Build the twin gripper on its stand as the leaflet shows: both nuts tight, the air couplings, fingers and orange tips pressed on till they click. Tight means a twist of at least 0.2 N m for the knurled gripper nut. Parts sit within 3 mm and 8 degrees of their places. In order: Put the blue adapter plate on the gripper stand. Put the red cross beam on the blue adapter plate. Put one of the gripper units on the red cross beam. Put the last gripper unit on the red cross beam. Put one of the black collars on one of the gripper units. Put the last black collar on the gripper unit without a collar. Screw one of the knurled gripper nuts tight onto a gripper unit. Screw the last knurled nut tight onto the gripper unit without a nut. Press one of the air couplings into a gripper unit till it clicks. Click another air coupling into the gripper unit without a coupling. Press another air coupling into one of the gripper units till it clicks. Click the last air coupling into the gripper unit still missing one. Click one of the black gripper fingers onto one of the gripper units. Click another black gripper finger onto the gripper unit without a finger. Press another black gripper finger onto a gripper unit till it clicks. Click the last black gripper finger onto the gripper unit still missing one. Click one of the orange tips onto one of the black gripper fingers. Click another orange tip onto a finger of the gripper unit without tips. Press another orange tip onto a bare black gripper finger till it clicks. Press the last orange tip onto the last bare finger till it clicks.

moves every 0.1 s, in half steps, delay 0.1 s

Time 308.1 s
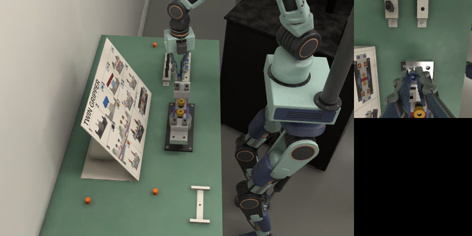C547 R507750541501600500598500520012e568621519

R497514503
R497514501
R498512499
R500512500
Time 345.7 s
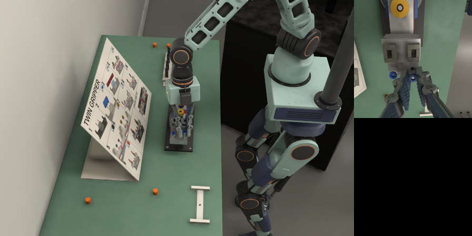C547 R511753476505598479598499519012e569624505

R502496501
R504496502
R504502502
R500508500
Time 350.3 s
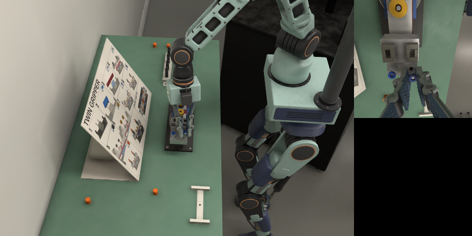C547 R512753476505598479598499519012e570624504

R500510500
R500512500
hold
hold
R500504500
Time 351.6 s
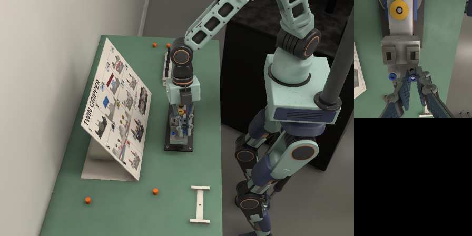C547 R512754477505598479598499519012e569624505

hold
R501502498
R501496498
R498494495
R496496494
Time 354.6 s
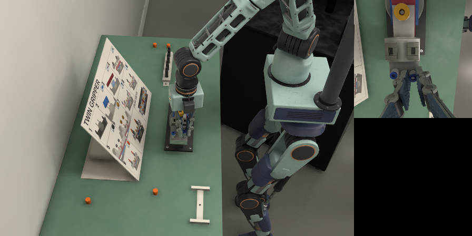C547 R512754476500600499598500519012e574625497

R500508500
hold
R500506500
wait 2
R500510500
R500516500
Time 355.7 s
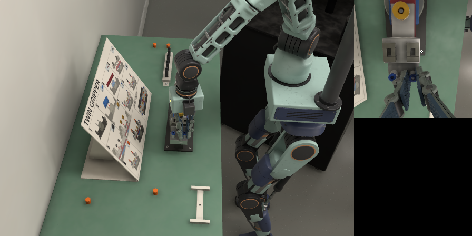C547 R512756476500600499598501519012e573626496

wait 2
R500508500
R500506500
R500502500
R500498500
hold
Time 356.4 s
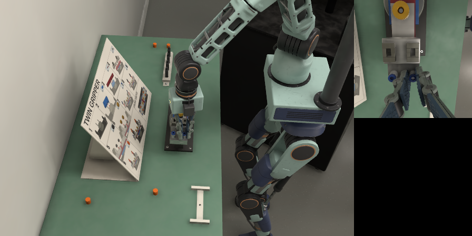C547 R512756476500600499598501519012e573626496

hold
R500498500500500500510
R500498500500500500509
hold
hold
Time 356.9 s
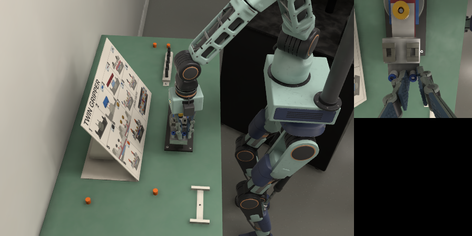C547 R512756476500600499598500519021e573626496

R500490500
R500472500
R499454506500502500500
R498444514
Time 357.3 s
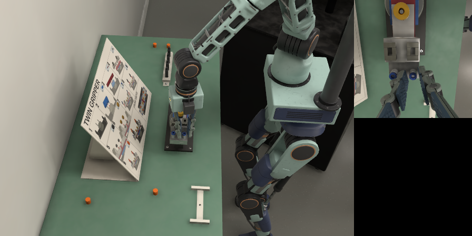C547 R512752476500600499598501519021e576623498

R493446536502504501500
R489456563503506499500
R488468585501508498500
R485482596501508498500
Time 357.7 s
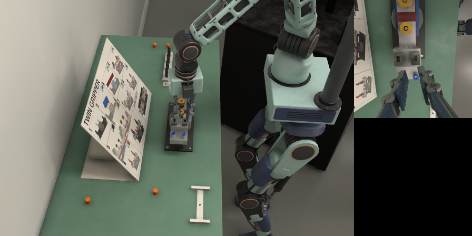C547 R510741486500600500599500515021e579619507

R485492601500506500506
R483498602500506500500
R485502603501506498500e486500516
R485504603503506499500e482502512
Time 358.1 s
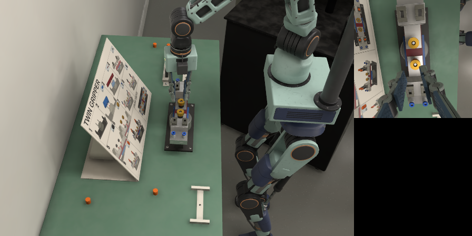C547 R507739509500600499599500510028e578618513

R484508600502506501500
R484510600502508501500
R484512600502506501500
R485514601502506501500
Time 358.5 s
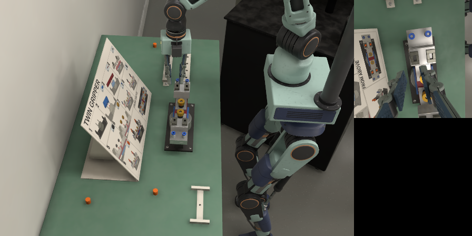C547 R503741531500600499600500505027e572619517

R485518601501506498500
R484520600501506498500
R483524597502508501500
R485528596501508503500
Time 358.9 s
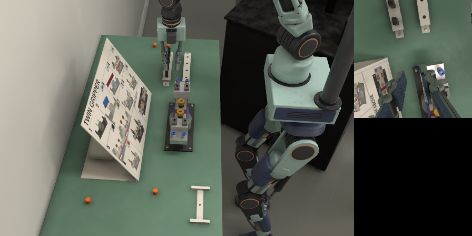C547 R499745553501600499600499500027e561624522

R487536593502506501500
R486542581502506501500
R488546560502506501500
R495542535502504501500
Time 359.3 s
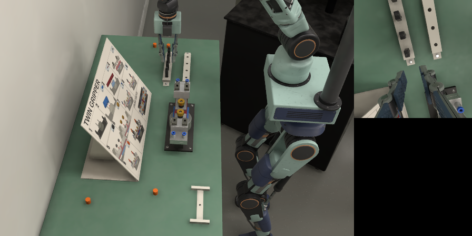C547 R496753572501600499600499495027e549631530

R500530515
R499514506501502503500
R500504500
hold
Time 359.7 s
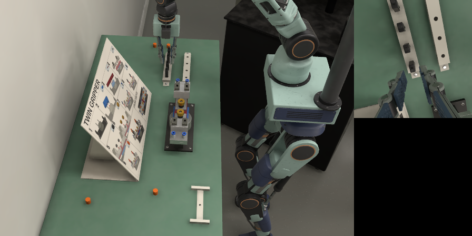C547 R496759576500600500600500493027e546633531

hold
R499518497
R495538496
R497552497
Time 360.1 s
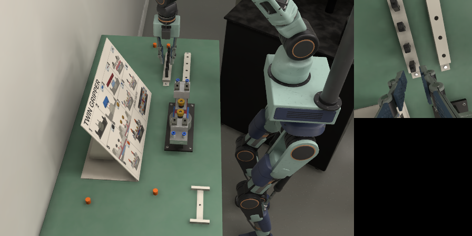C547 R496761575500600500600500493027e544635531

R498550499
R500542500
R499530502
R500516500
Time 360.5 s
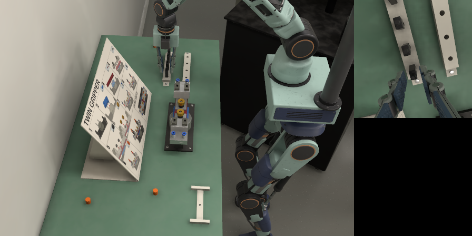C547 R495771575500600500600500493027e540639533

hold
hold
R500498500500500500472
R500500500
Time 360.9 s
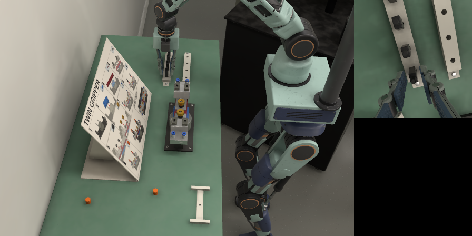C547 R495773575500600500600500493025e539639533

hold
hold
hold
hold
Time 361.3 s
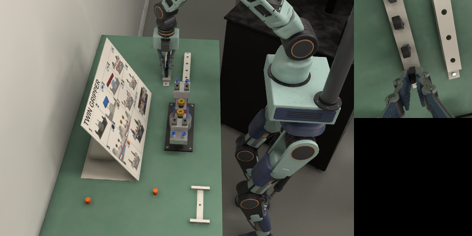C547 R495773575500600500600500493011e539639533

hold
hold
R500482500
R501462498
R502444490e528474477
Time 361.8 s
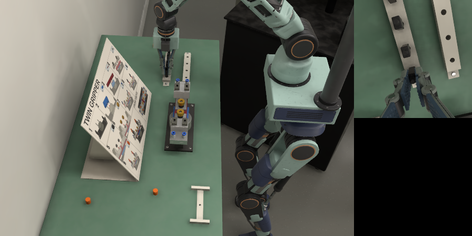C547 R495771575500600500600500493010e540639533

R505434478
R507430459
R513430442
R516436430501500498500
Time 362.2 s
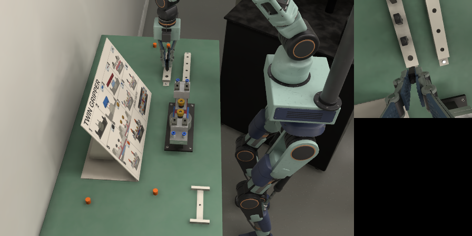C547 R497755568499600500600501493010e552629525

R516442426
R518448420
R521454419
R521458419
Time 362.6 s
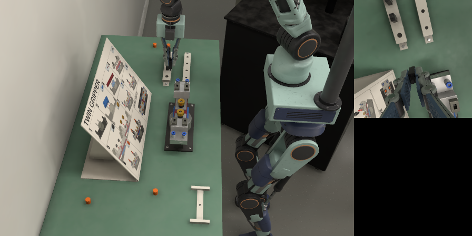C547 R501743551500600501600500493010e567621519

R521466419
R520480426
R517494438
R510512458
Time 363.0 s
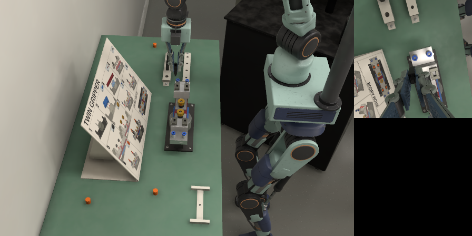C547 R505737534500600501600500493010e577617518

R505524480
R503520493
hold
R500500500
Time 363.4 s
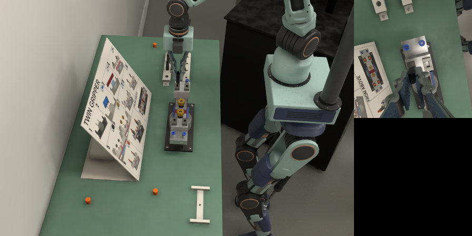C547 R507740530500600500600500493010e576618516

hold
hold
hold
R498504499
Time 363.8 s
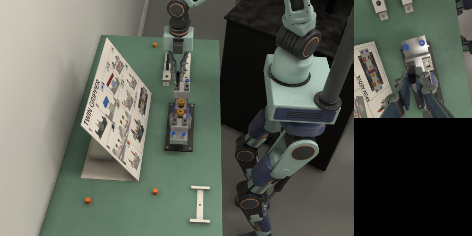C547 R506740530500600500600500493010e576618516

R496506498
R496508498
R498508499
R500508500
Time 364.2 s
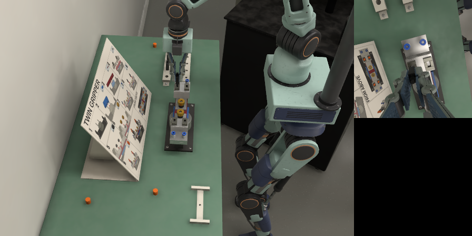C547 R506742530500600500600500493010e574619516

R500510500
R500510500
R500508500
hold
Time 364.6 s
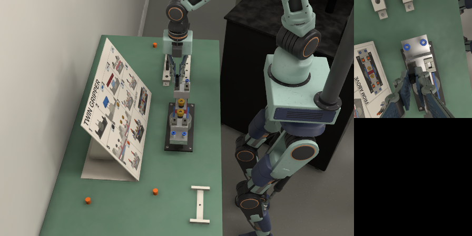C547 R506744530500600500600500493010e573619515

hold
hold
R500508500
R500514500
R500514500
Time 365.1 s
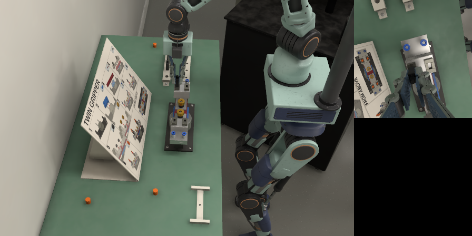C547 R506745530500600500600500493010e572619515

R501518498
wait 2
R500512500
R500506500
R500502500
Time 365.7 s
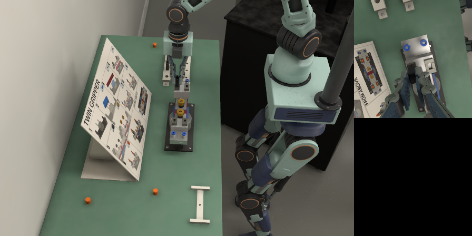C547 R506745530500600500600500493010e572619515

R500498500
hold
hold
R500496500501500498510
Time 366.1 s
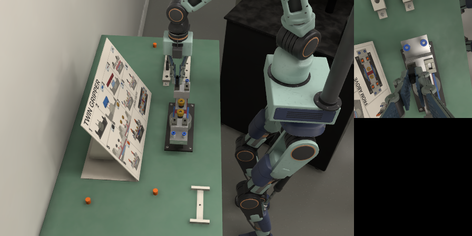C547 R506745530500600500600500493010e572619515

R500496500501500498509
hold
hold
R500490500
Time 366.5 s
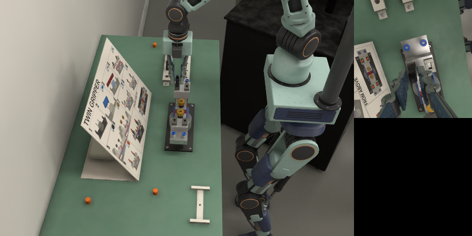C547 R506744530501600500600499493020e572619515

R500468500
R502448501
R500440504
R497444516
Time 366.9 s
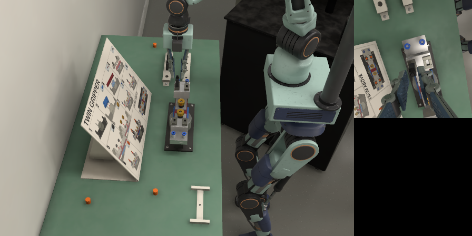C547 R506736530500600500600500493020e576618517

R493456534
R489478559
R486506579
R483526591500500500508
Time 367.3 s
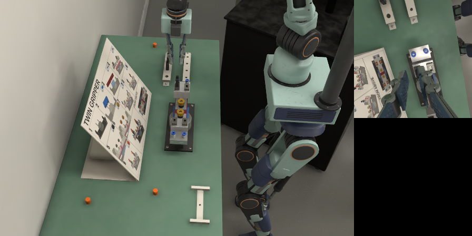C547 R504729542501600500600499493020e577617521

R481536597e438522501
R484542598e432528505
R484546594
R485550592
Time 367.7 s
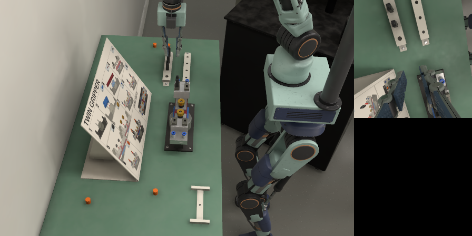C547 R500738563501600500600499494028e562623523

R483552591
R485556583
R487562573
R492560553
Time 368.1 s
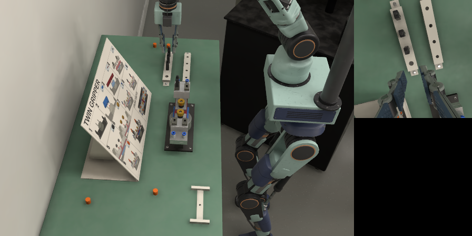C547 R497751582501600500600499493028e548632532

R496552529499500502500
R498534510
R499514502
R500502500
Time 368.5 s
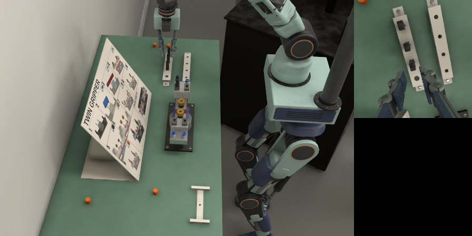C547 R496759586501600499600499494028e543636535

hold
hold
R500520500
R499540502
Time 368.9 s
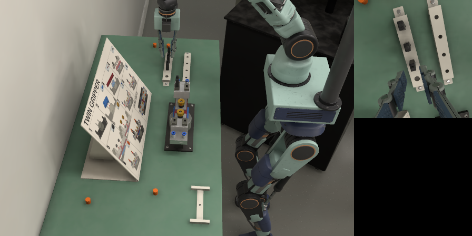C547 R496760586500600499600500493028e542636536

R497550501
R500548500
R500540500
R500528500
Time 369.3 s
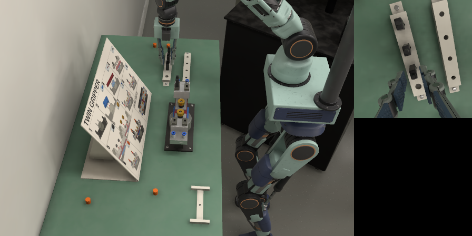C547 R496771586501600499600499493028e538641538

R500514500
hold
hold
R500500500500500500472
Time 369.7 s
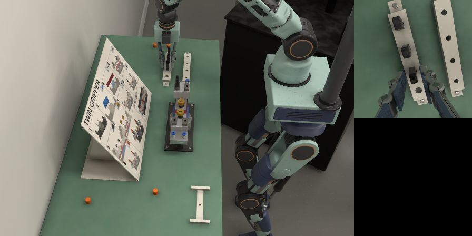C547 R496773586500600499600500493028e537642538

hold
hold
hold
hold
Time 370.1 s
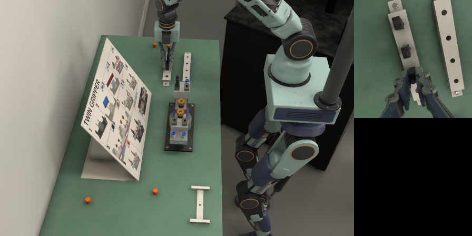C547 R496773586500600499600500493011e537642538

hold
hold
hold
R500482500
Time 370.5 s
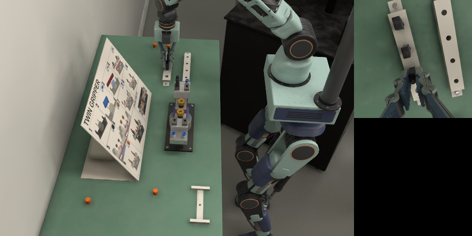C547 R496773586500600499600500493010e537642538

R499460497
R498442484
R497432468
R494432445
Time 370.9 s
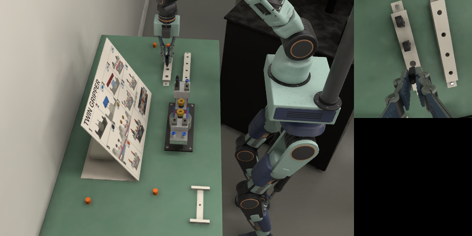C547 R495761583500600499600500494010e543636534

R491438426
R488448414
R490456410
R491460408500500500500e537480451
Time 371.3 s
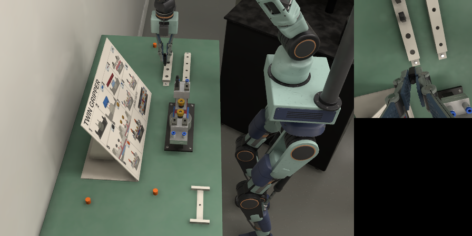C547 R493749565500600500600500494010e553629524

R493462407
R495466404
R498470403
R500472402
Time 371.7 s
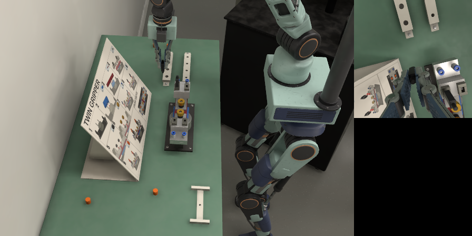C547 R492741543500600500600500494010e561625515

R502474402
R507476402
R512480400
R516484402
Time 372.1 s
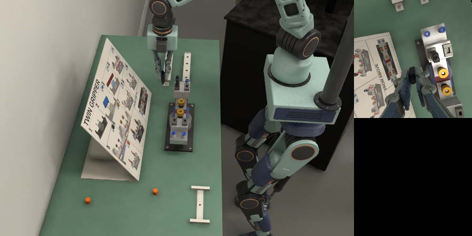C547 R494736522500600500600500494010e569622509

R518486401
R523490401
R526496402
R526506408
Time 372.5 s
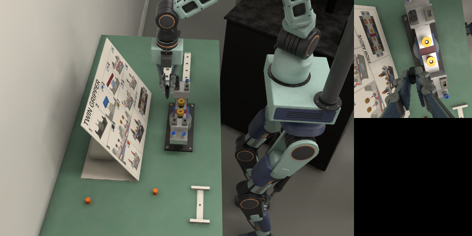C547 R499734500500600500600500494010e576621505

R522518422
R517528448e500510470
R510532472e496512474
R503522488e494506489
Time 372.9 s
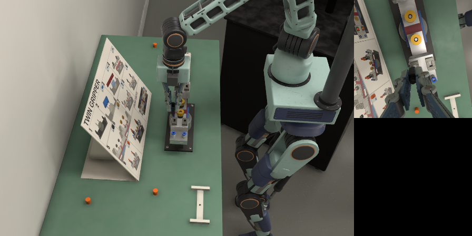C547 R503739487500600500600500494010e576623499

hold
hold
hold
R504502502
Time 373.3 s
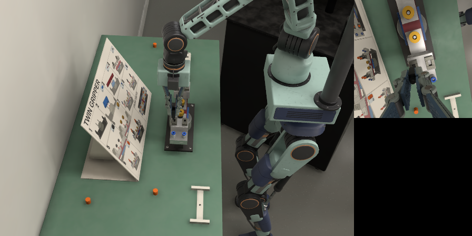C547 R503740487500600500600500494010e576623499

R505506502500502500500
R504508500
R503508499
R500510500
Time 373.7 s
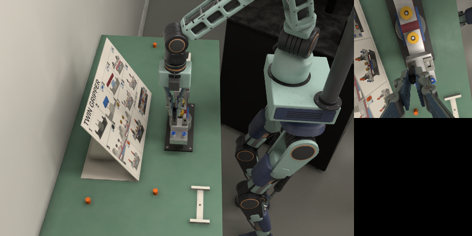C547 R504742487500600500600500493010e576623498

R499510502
R500510500
R502508501
R502504501
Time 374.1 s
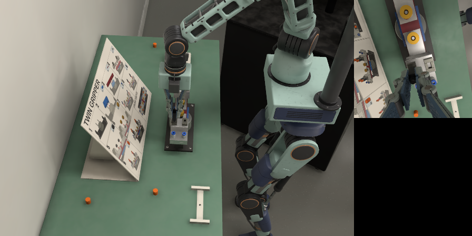C547 R504744487500600500600500493010e575624498

R500500500501500498500
hold
hold
R502506501
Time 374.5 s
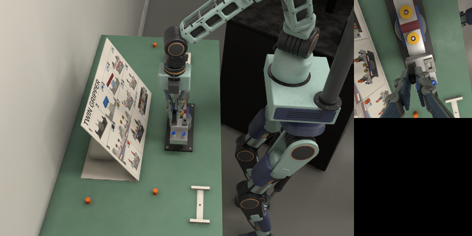C547 R504744487501600500600499493010e575624497

R500514500
R500516500
R500518500
hold
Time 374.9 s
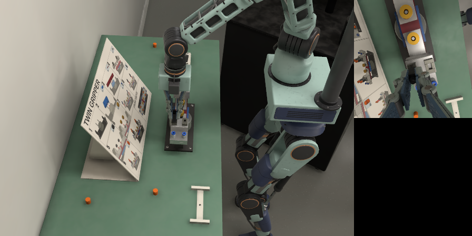C547 R504745487500600500600500493010e574624497

hold
R500512500
R502506501
R502500501
R502496501
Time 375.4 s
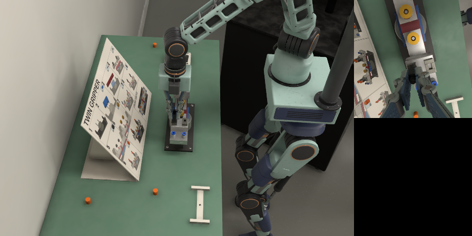C547 R504745487500600500600500493010e575624497

hold
hold
R500500500500500500500
hold
hold
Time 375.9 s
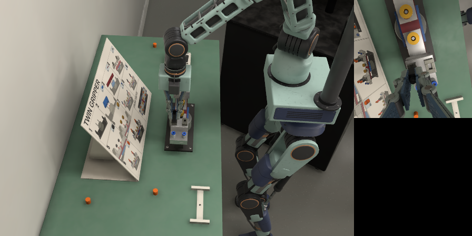C547 R504745487500600500600500493010e575624497

hold
R502500501500500500510
R502500501500500500509
hold
